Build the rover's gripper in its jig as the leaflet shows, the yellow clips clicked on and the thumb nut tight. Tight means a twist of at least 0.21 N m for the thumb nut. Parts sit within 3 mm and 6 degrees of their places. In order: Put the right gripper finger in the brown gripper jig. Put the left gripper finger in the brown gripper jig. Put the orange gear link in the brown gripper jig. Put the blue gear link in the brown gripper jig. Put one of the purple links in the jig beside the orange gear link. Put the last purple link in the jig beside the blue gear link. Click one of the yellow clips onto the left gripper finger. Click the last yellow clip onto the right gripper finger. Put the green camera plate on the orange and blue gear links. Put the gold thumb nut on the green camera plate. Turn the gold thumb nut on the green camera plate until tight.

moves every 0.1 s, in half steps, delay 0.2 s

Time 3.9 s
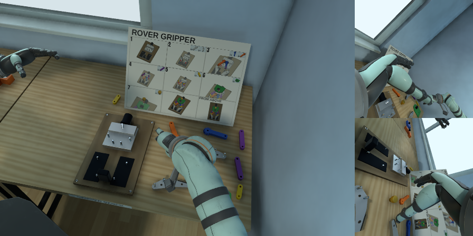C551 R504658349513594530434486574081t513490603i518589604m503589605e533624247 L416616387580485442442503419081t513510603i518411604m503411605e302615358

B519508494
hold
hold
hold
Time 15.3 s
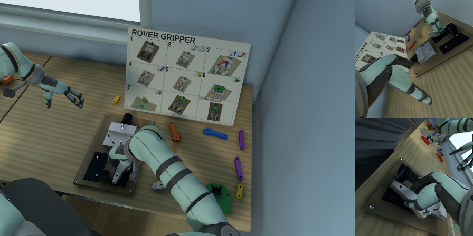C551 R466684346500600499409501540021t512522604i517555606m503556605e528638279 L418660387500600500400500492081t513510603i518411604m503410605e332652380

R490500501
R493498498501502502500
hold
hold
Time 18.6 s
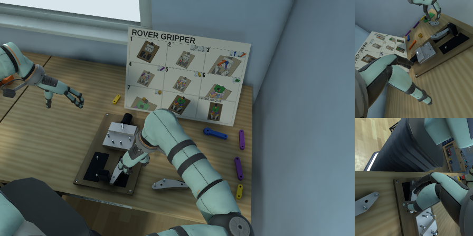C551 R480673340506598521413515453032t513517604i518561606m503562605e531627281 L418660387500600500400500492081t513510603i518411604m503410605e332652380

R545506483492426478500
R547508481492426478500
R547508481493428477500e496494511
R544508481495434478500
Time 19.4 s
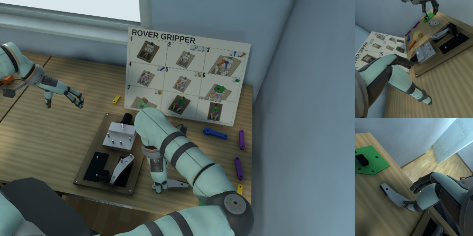C551 R500677334512596524504523403032t513517604i518561606m503562605e530620287 L418660387500600500400500492081t513510603i518411604m503410605e332652380

hold
R506510508487500506500t499498500i500502500m500502500
R511522517473500512500t499497500i500503500m500503500e484494537
R513526518470500515500e479494546
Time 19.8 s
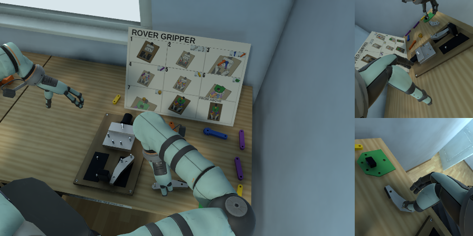C551 R502678333513596524512523403032t513517604i518561606m503562605e531620286 L418660387500600500400500492081t513510603i518411604m503410605e332652380

R511526517473500512500t500498500e476498543
R506530508482500507500e480504532
R503530500493500504500
R500528497
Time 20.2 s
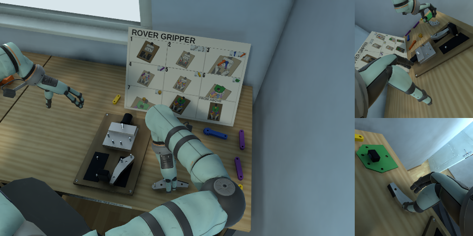C551 R504684336503600503511503401037t512515604i518564606m503564605e526620295 L418660387500600500400500492081t513510603i518411604m503410605e332652380

R500520497
R500510497
R499502498500498500500
hold
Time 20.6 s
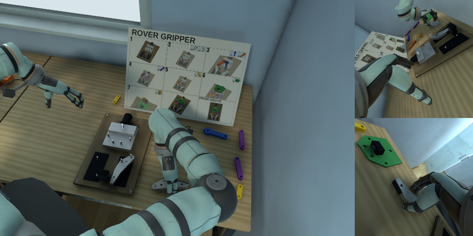C551 R505691336501600500511499401038t513514604i518564606m503565605e524623297 L418660387500600500400500492081t513510603i518411604m503410605e331652380

hold
Rt500503500i500496500m500497500
Rt500506500i500494500m500492500
Ri500494500m500490500
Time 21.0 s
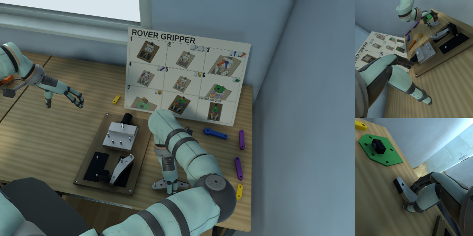C551 R504691337501600499512499401037t513514604i518564606m503564605e524624297 L418660387500600500400500492081t513510603i518411604m503410605e332652380

Rt500505500i500494500m500495500
Rt500504500i500495500m500496500
Rt500499500i500498500m500499500
Rt500505499i500496499m500497499
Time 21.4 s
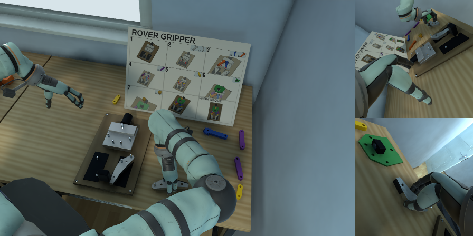C551 R504691337501600499512499401024t513520605i518557606m503557605e524624297 L418660387500600500400500492081t513510603i518411604m503410605e332652380

Rt501512497i500492497m501495498
Rt501516496i500490497m501494498
hold
R500494497t501516495i499491497m500493498
R500478497500502500500
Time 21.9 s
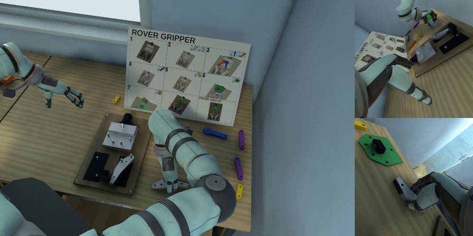C551 R505691337501600499512499401021t513521604i518554605m504555605e524624297 L418660387500600500400500492081t513510603i518411604m503410605e332652380

R496458498502504499500
R483446501506516498500t501516496i500490497
R464440504513532497500
R438446508524546498500
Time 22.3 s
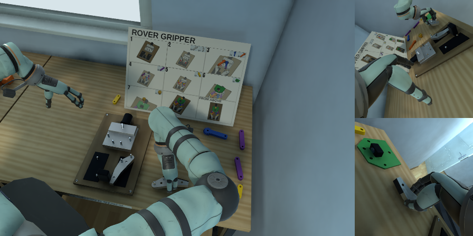C551 R504687337502600500510500401020t513522604i517554605m503555605e525620297 L418660387500600500400500492081t513510603i518411604m503410605e332652380

R418456511534556500500
R408466512535562507500
R405472515531564515500
R402478517519566523500
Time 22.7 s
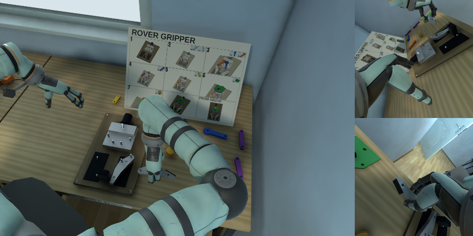C551 R492676339507598516478517404021t513521604i518554605m503555605e527614295 L418660387500600500400500492081t513510603i518411604m503410605e331652380

R399482520505566530500
R400484524488566529500
R403486524475564523500
R407492523470558517500
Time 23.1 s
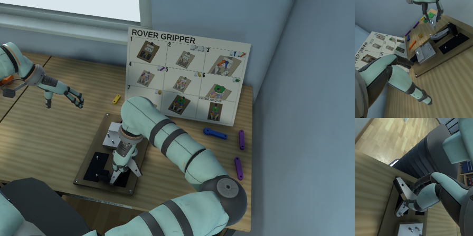C551 R470671344504596527433523430021t513521604i518554605m504555605e527618295 L418660387500600500400500492081t513510603i518411604m503410605e332652380

R413500521469552510500
R429512515478542505500
R451522510490532503500
R476540502497518503500
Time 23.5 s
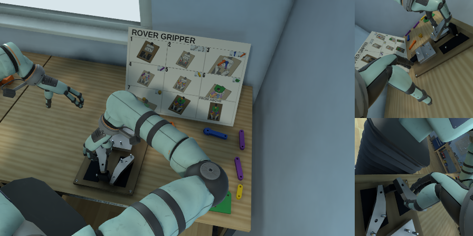C551 R450670349500600505407502463021t513521604i518554605m504555605e519621305 L418660387500600500400500492081t513510603i518411604m503410605e332652380

R493552498500506500500
R500544497
R500530497
R500514497
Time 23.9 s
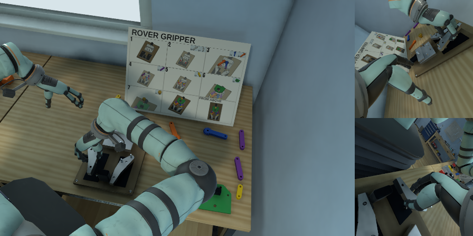C551 R443679350500600499403500478021t513521604i518554605m504555605e516627307 L418660387500600500400500492081t513510603i518411604m503410605e332652380

hold
Rt502516495i499491497
hold
hold
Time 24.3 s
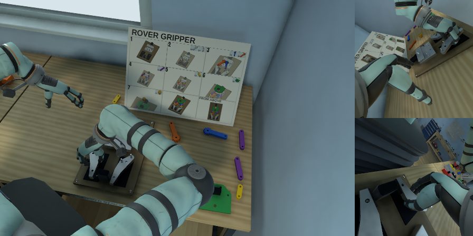C551 R443684350500600500403500478021t513521604i518554605m504555605e515630306 L418660387500600500400500492081t513510603i518411604m503410605e332652380

R505498496503502500500
R510500494504502502500
R512500493504502502500
R510500494504502502500
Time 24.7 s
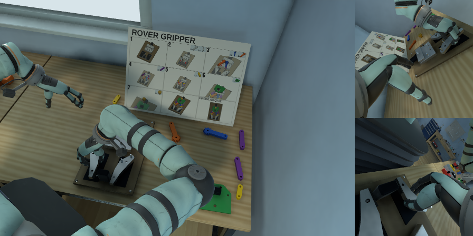C551 R444684350500600500402500478020t513522604i518554605m503555605e515630306 L418660387500600500400500492081t513510603i518411604m503410605e332652380

R506498495
hold
hold
R502498499500498500500
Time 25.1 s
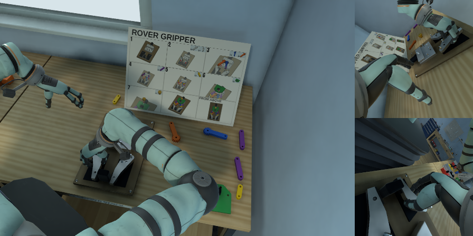C551 R446684349499600503402499479020t513522604i518554605m503555605e517631303 L418660387500600500400500492081t513510603i518411604m503410605e332652380

R502498499498494501500
R500500497
R500502497
R500504497
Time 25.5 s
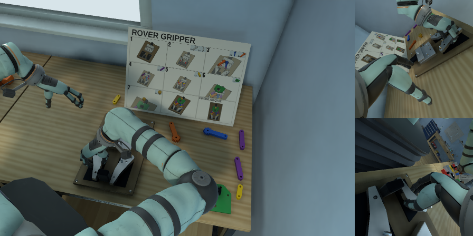C551 R446684349498600502403499477020t513522604i518554605m503555605e517631303 L418660387500600500400500492081t513510603i518411604m503410605e332652380

R500506497
R500508497
R500508497
hold
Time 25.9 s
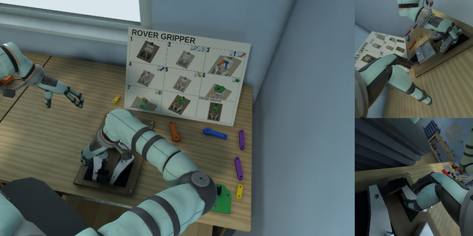C551 R446686349498600502403498477020t513522604i518554605m503555605e517632303 L418660387500600500400500492081t513510603i518411604m503410605e332652380

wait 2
R500498497t500508498i500496499m500496498
R500500497t500499500i500499500m500499500
R500498497i500501500m500501500
R500492497t500499500i500502500m500502500
R500476497t500499500i500503500m500503500
R500456497t500498500i500503500m500503500
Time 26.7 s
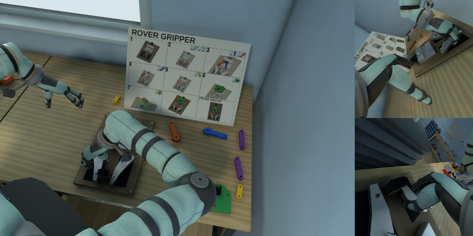C551 R446687349498600502403499477023t513519604i518555605m503555606e516633303 L418660387500600500400500492081t513510603i518411604m503410605e332652380

R502442499502504499500t500497500i500504500m500505500 L500496497
R504438499502510499500t500498500
R516452507506526500500i500503500
R531470515510544502500
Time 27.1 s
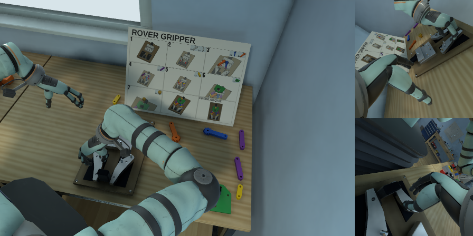C551 R446679349499600502402499478028t513518604i518559605m503559606e518628304 L418660387500600500400500492081t513510603i518411604m503410605e332652380

R544484521515558506500
R548492523521566506500
R548498523522570508500
R545500522522570510500
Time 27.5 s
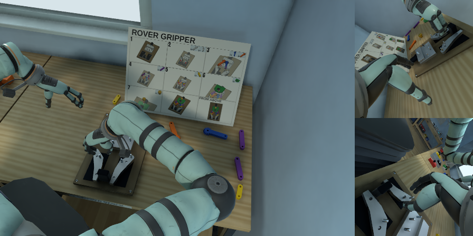C551 R452672353499599510400498509032t513517604i518561605m503562605e525624296 L418660387500600500400500492081t513510603i518411604m503410605e332652380

R545500522520568514500e512544437
R545502522519568516500e501564442
R543504524516570516500e487576451
R543504524513570518500
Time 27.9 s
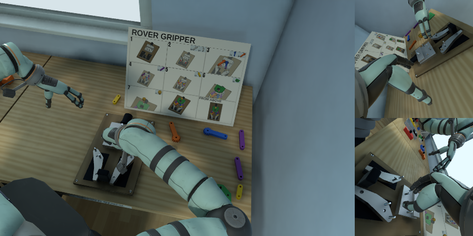C551 R463672359501597525419486557032t513517604i518562605m503562605e530629282 L418660387500600500400500492081t513510603i518411604m503410605e332652380

R543504524508570519500
R542506525505572519500
R542506525505572519500
R542506525504572517500
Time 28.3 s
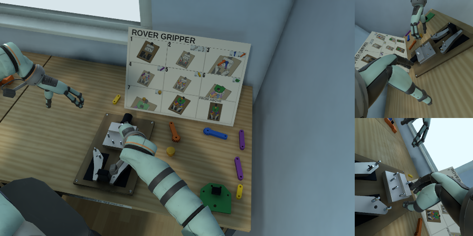C551 R472673365503595532462471588032t513517604i518562605m503562605e526644273 L418660387500600500400500492081t513510603i518411604m503410605e332652380

R542506525501572517500
R542506525501572517500
R543506526501572517500
R544506528503572516500
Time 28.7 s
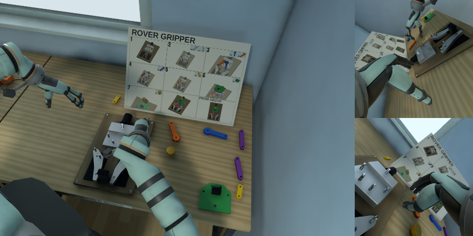C551 R482675371505595532517468593032t513517604i518562605m503562605e515659275 L418660387500600500400500492081t513510603i518411604m503410605e332652380

R546506527504572517500e429532547
R546508527506570516500
R546508527507566515500e449504551
R543506524507560515500e477484551
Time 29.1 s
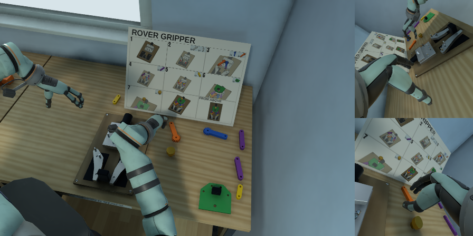C551 R493676377508595530567473569032t513517604i518562605m503562605e500668283 L418660387500600500400500492081t513510603i518411604m503410605e332652380

R534504518507546512500e495478541
R524502513506532508500e493486529
R515500506503516503500
hold
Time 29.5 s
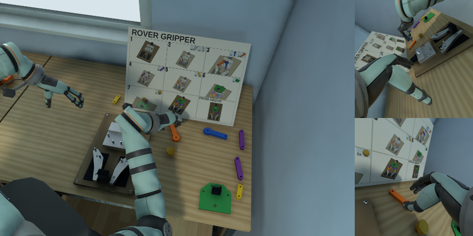C551 R502678383510594531592479533032t513517604i518562605m503562605e493667293 L418660388500600500400500492081t513510603i518411604m503410605e332652380

hold
R497496497500500500500
hold
R502500499498500501500
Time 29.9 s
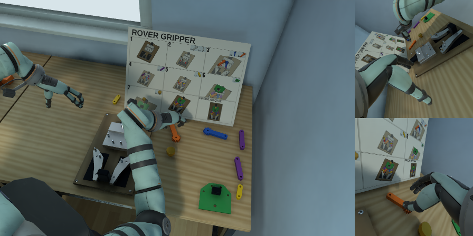C551 R504678384511594532595480526032t513517604i518562605m503562605e493666295 L418660387500600500400500492081t513510603i518411604m503410605e332652380

R505510509488502505500
R507520518475502508500
R508528522468500511500
R508530522465500514500
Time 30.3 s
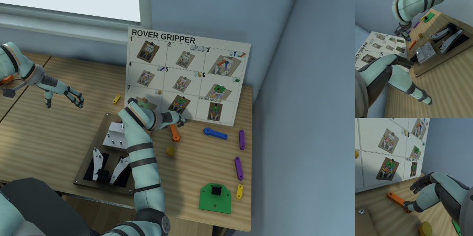C551 R504680385509596528595483526032t513517604i518562605m503562605e492665297 L418660387500600500400500492081t513510603i518411604m503410605e332652380

R504528515472500510500
R502524506485500504500
R502520499494500502500
R500518497
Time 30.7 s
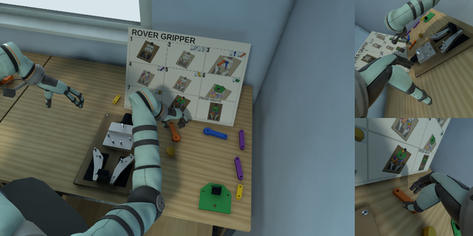C551 R505687389501600504596498528032t513517604i518562605m503562605e488658307 L418660388500600500400500492081t513510603i518411604m503410605e332652380

R500510497
hold
hold
hold
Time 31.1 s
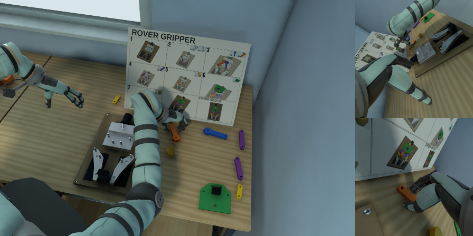C551 R506691390500600501596500528032t513517604i518562605m503562605e488658308 L418660387500600500400500492081t513510603i518411604m503410605e332652380

Rt499506500i500495500m500494500
Rt499511500i500489500m500488500
Rt500509500i500490500m500491500
Rt501505499i500497499m500498499
Rt500499500i500498500m500497500
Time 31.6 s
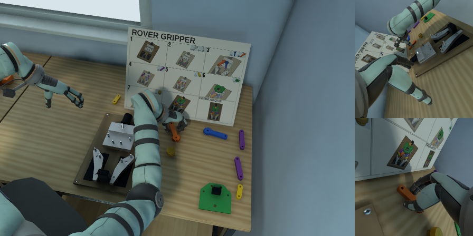C551 R506691390500600501596500528023t513521604i518557605m503557606e488658308 L418660387500600500400500492081t513510603i518411604m503410605e332652380

Rt500502499i500497499m500498499
Rt501508498i499493498m500495499
Rt501515496i499490497m500495498
Rt501515495m500495498
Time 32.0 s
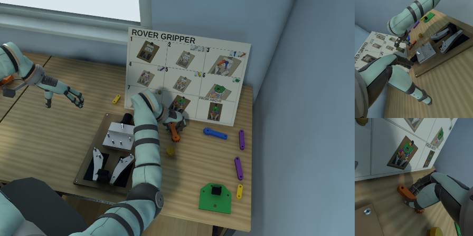C551 R506691390500600501596500528015t513525604i518552605m503552605e488658308 L418660387500600500400500492081t513510603i518411604m503410605e332652380

Ri500491497
R500486497i500490497m501494498
R500468497e505492506
R495456494503490500500e512496498
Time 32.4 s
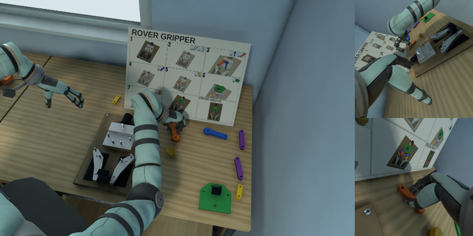C551 R506691390500600501596500528011t513527604i518551605m503551605e488658308 L418660387500600500400500492081t513510603i518411604m503410605e332652380

R487452490506474498500e519506482
R476452484510458494500e539512462
R460456474518444490500e556518442
R450464466522438486500e561518430
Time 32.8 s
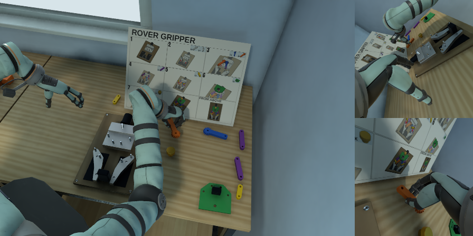C551 R504683389500600503593498537011t513527604i518550605m504551605e490658306 L418660388500600500400500492081t513510603i518411604m503410605e332652380

R446474464526436484500
R443480467524434482500
R442484465519432482500
R443486467513432481500e562470450
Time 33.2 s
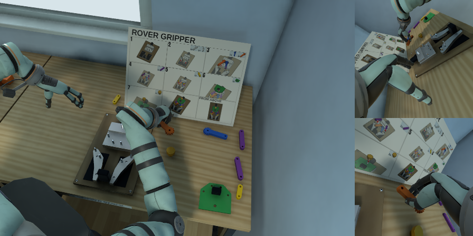C551 R494676383506598521567480572011t513527604i518550605m504551605e502662292 L418660387500600500400500492081t513510603i518411604m503410605e332652380

R443488467506430482500
R445488468499430483500
R445488468491430484500
R444488471484432484500
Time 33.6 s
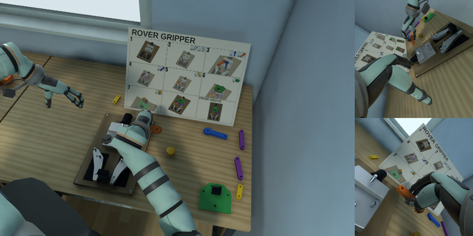C551 R481673377507594534519465592011t513527604i518550605m504551605e515657280 L418660387500600500400500492081t513510603i518411604m503410605e332652380

R444488474478432487500
R444490474474432491500
R443492472469434492500
R443494472471436493500
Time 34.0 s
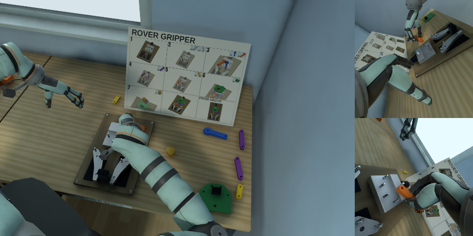C551 R468671370503596526466476591011t513527604i518550605m504551605e524643283 L418660387500600500400500492081t513510603i518411604m503410605e332652380

R443498472473438496500
R449506477480446498500
R465514483489460499500t502514495
R480520488494474500500
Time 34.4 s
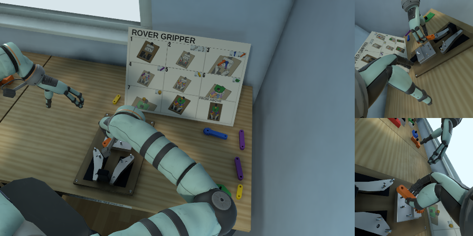C551 R456671364500600506426496567011t513527604i518550605m504551605e524629294 L418660387500600500400500492081t513510603i518411604m503410605e332652380

R492524494
R497518497498498501500
R500508497
hold
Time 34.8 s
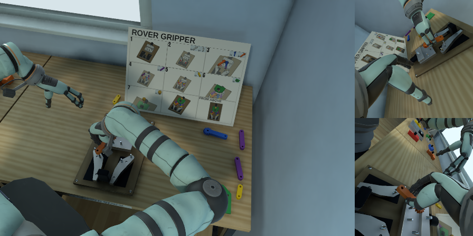C551 R450676362500600501413500550011t513527604i518550605m504551605e521630298 L418660387500600500400500492081t513510603i518411604m503410605e332652380

hold
hold
R500500497503498503500
R502506499504498507500
